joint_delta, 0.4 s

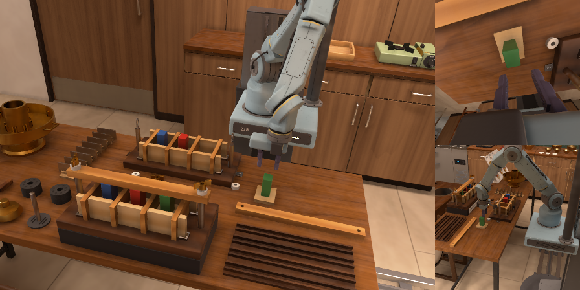R joints -34 37 -29 118 23 37 -27, 493 93 105, 0 0 -100, -2 -100 0, 38. Torso joints 590. Base. Camera 1417 124 704, -84 -19 -51, -24 97 5

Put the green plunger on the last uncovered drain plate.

R516527514472507502494500 B500500500
